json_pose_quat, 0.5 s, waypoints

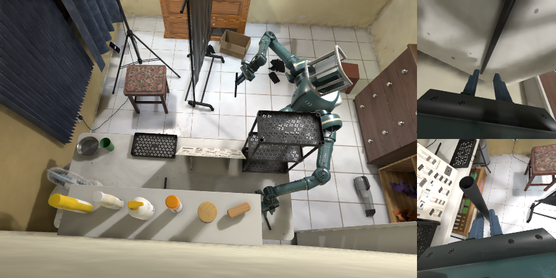R 478 -240 271, 66 13 -74, 10 -99 -8, 13. L 496 616 78, -3 48 -88, -99 -13 -3, 32. Base. Camera 913 658 1582, -10 -37 -92, -97 23 2
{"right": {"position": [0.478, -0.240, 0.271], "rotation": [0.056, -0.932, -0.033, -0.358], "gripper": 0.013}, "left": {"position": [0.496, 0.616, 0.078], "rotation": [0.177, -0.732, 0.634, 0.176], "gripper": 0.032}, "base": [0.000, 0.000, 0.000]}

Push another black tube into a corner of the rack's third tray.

{"right": {"position": [0.487, -0.242, 0.269], "rotation": [0.036, -0.919, -0.083, -0.385], "gripper": 0.000}, "left": {"position": [0.500, 0.624, 0.030], "rotation": [0.190, -0.698, 0.660, 0.202]}}
